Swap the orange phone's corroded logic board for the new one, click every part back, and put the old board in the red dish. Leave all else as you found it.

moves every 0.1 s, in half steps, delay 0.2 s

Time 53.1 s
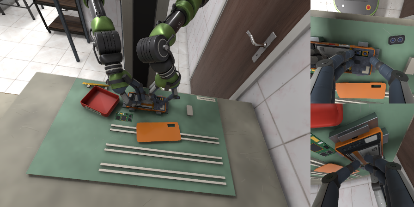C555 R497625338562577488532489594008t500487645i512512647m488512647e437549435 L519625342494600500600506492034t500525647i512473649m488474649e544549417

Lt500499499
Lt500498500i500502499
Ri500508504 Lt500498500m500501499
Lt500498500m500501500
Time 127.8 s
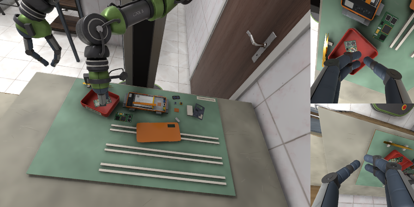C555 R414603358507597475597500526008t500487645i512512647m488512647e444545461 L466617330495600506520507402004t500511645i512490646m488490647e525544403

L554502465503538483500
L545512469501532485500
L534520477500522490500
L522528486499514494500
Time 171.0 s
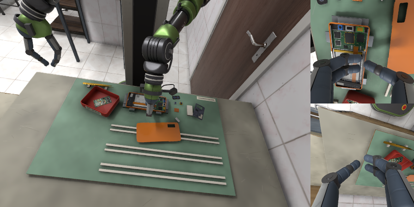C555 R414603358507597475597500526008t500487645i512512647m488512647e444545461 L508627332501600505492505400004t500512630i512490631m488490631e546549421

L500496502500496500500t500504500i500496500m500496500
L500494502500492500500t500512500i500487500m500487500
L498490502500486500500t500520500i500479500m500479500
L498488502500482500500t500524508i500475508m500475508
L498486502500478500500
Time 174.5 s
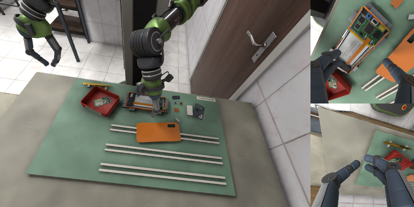C555 R414603358507597475597500526008t500487645i512512647m488512647e444545461 L505621332494599509551511414085t500552645i512449646m488450646e543549416

L490494502507460507500t500488500i500512500m500512500
L488494502507460507500t500488500i500512500m500512500
L488496502507460507500t500488500i500512500m500512500
L491496504507460505500t500488500i500512500m500511500
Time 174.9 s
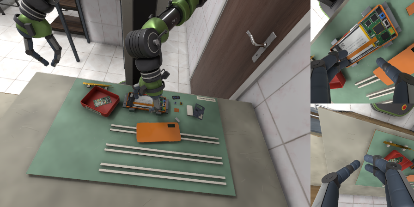C555 R414603358507597475597500526008t500487645i512512647m488512647e444545461 L503620332489599510566515427060t500539646i512461647m488463646e541548413

L490494502507460505500t500494499i500504499m500504499
L491494504507460505500t500481494i500515496m500515496
L491494504507460505500t500497500i500502500m500502500
L491496504505460505500t500486495i500512497m500511497
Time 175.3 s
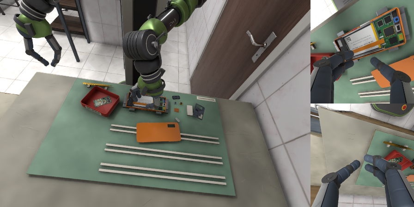C555 R414603358507597475597500526008t500487645i512512647m488512647e444545461 L501619333482598511582521447034t500526645i512474646m488475646e539548410

L490496502505460507500t500507503i500497502m500496502
L490496502507460507500
L494496501507460507500
L494498503507462505500
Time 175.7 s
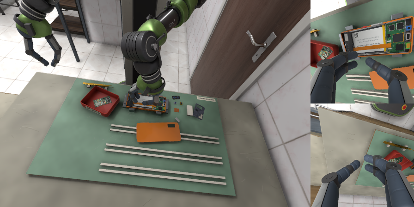C555 R414603358507597475597500526008t500487645i512512647m488512647e444545461 L499619333477597510591525468019t500518643i512481645m488482645e538547408

L494502503505468503500
L493506503505478503500
L494514503502488502500
L496520503
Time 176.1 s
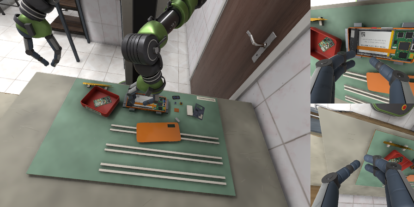C555 R414603358507597475597500526008t500487645i512512647m488512647e444545461 L498619333472596508595528488029t500524646i512478646m488478646e538547406

L498518502500498500500
hold
hold
hold
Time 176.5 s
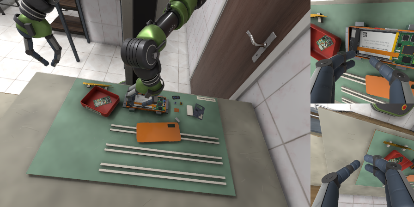C555 R414603358507597475597500526008t500487645i512512647m488512647e444545461 L497622333472596508595529492029t500524646i512478646m488478646e537546404

hold
L502504502
L504512501
L504516501
L506518501
L506516501
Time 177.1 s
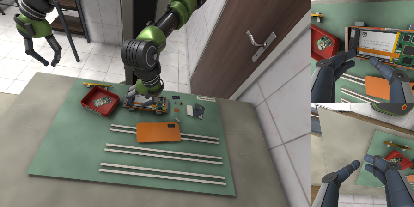C555 R414603358507597475597500526008t500487645i512512647m488512647e444545461 L497623333472596508595529492029t500524646i512478646m488478646e537546404

L509518502
L507520503
L505522503
L503520504t500506502
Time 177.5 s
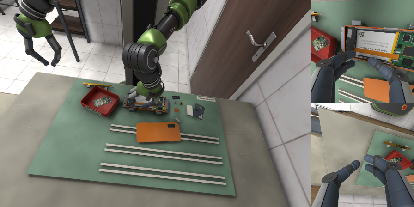C555 R414602358507597475597500526008t500487645i512512647m488512647e444545461 L498625333472596508595529492026t500521644i512478646m488478646e537546404

Lt500509503
L499518504t500511504
Lt500513505
Lt500515505
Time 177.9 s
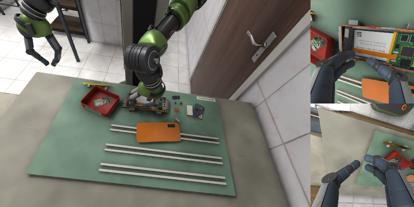C555 R414602358507597475597500526008t500487645i512512647m488512647e444545461 L499626333472596507596528492022t500517642i512478646m488478646e537546404

Lt500516506
L499514504t500518506
L496508503t500519506
L496504503t500520506
L494500501t500520505
L494496501t500519504
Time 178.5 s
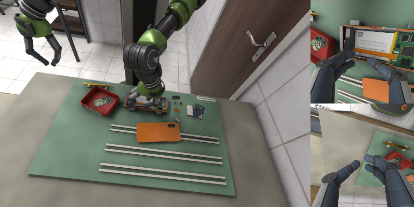C555 R414602358507597475597500526008t500487645i512512647m488512647e444545461 L498625333472596507596528492025t500520644i512478646m488478646e537546404

L496490501t500518503
L500482500
L502474502t500512501
L503470504t500505500
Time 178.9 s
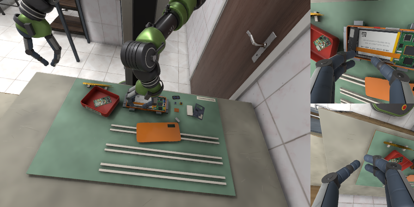C555 R414603358507597475597500526008t500487645i512512647m488512647e444545461 L497623333472596508595529492036t500531648i512478646m488478646e536546404

L501468504t500497499
L501476504t500488497
Lt500487497
L500494502t500489498
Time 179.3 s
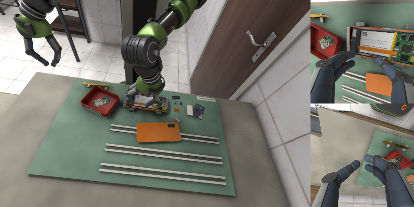C555 R414602358507597475597500526008t500487645i512512647m488512647e444545461 L497619333472596508595529492044t500538648i512478646m488478646e537546405

L500498500
hold
hold
L497500505500500498500t500495500i500504500m500504500
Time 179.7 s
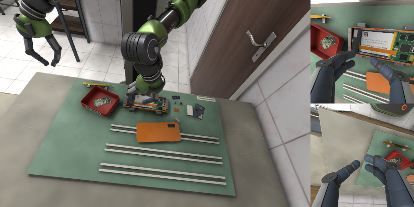C555 R414603358507597475597500526008t500487645i512512647m488512647e444545461 L497618333472596508595529492030t500525646i512478646m488478646e537547405

L494500509497500494500t500495500i500505500
L487502517495502487500t500494500m500504500
L480506524494504479500t500494500i500505500m500505500
L471508532492504471500t500495500i500505500
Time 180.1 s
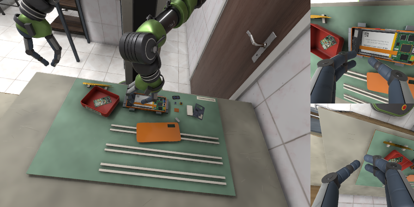C555 R414602358507597475597500526008t500487645i512512647m488512647e444545461 L496618333473596507596527492023t500520646i512481647m488480646e537546405

L468510535492504467500m500504500
L466508535490504467500t500497499
L470508532490504469500t500499500m500502500
L476506525494504477500
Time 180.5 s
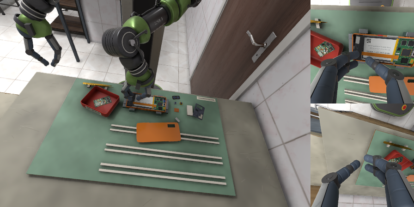C555 R414603358507597475597500526008t500487645i512512647m488512647e444545461 L492619338489599503599511489013t500515646i512486647m488485646e534546405

L485504519497502482500
hold
hold
L501500504
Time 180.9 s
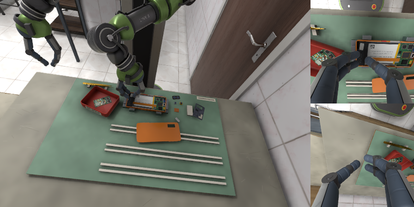C555 R414603358507597475597500526008t500487645i512512647m488512647e444545461 L489620342503600500599497487011t500514646i512486646m488486646e528545405

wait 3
L503506506500504500500t500499500
L503512507500508500500t500496498i500502499m500502499
L506518511500510500500t500499500i500502500m500502500
L506518511498510500500t500497499
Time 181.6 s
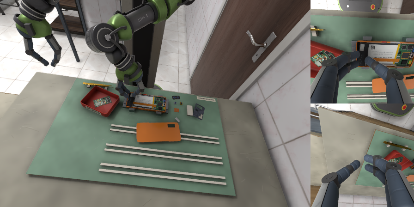C555 R414603358507597475597500526008t500487645i512512647m488512647e444545461 L488620342504600500599496487011t500514646i512486646m488486646e528545404

L506516509498508500500t500495498i500504499m500503499
L503514506t500501500i500500501m500500501
L501512504
L500510502i500499501m500499501
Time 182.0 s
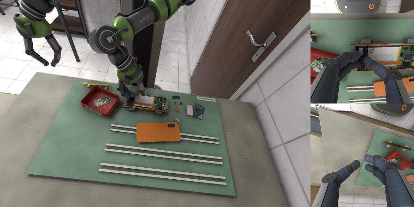C555 R414603358507597475597500526008t500487645i512512647m488512647e444545461 L489624344504600499598496481005t500511644i512488646m488488646e529545406

Lt500502501
hold
hold
hold
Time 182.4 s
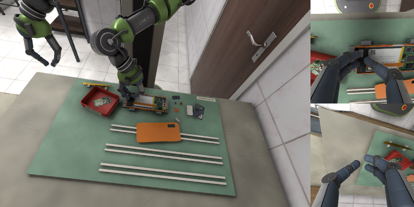C555 R414603358507597475597500526008t500487645i512512647m488512647e444545461 L489626344504600499598496480008t500513645i512488647m488488647e529545406

Lt500496501i500505500m500505500
Lt500495500i500506500
Lt500495500m500506500
Lt500497499i500503499m500502499
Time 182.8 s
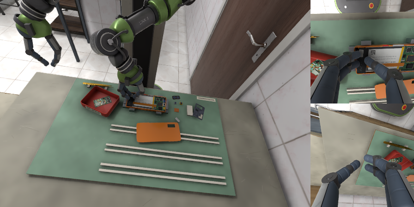C555 R414603358507597475597500526008t500487645i512512647m488512647e444545461 L489626344504600499598496480007t500513646i512489647m488488647e529545406

Lt500494497i500505497m500504497
Lt500491496i500507497m500507497
Li500507497m500507497
hold
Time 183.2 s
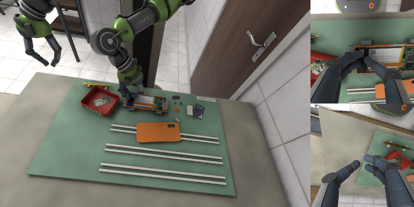C555 R414603358507597475597500526008t500487645i512512647m488512647e444545461 L489625344504600499598496480005t500512647i512490648m488490647e529545406

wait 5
L502498502
hold
L502496502
L502494502
hold
L500494502
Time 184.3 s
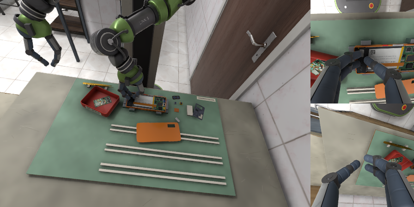C555 R414603358507597475597500526008t500487645i512512647m488512647e444545461 L489625344504600499598496480006t500512646i512490648m488489647e529545406

hold
L500496502
hold
hold
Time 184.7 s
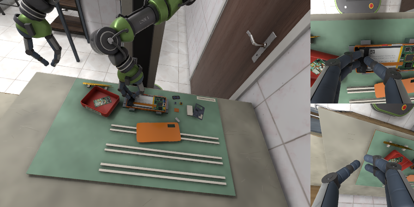C555 R414603358507597475597500526008t500487645i512512647m488512647e444545461 L489625344504600499598496480006t500512646i512490648m488489647e529545406

hold
L502498502500498502500
L500498502
L500498502500496502500
L500500502500494502500
L500500500502494502500
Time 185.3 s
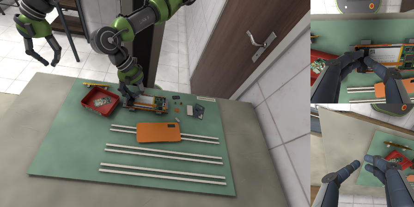C555 R414603358507597475597500526008t500487645i512512647m488512647e444545461 L489624344503600499598497481006t500512646i512490648m488489647e529545406

L500500500502494502500
L498498500500494502500
L498498502500494502500
L498498502500494502500
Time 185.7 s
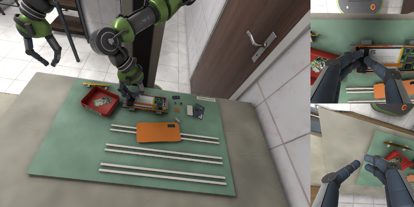C555 R414603358507597475597500526008t500487645i512512647m488512647e444545461 L489624344502600500599498484006t500512646i512490648m488489647e529545406

hold
L500498500500494502500
L500500500500494502500
L500500500500494502500
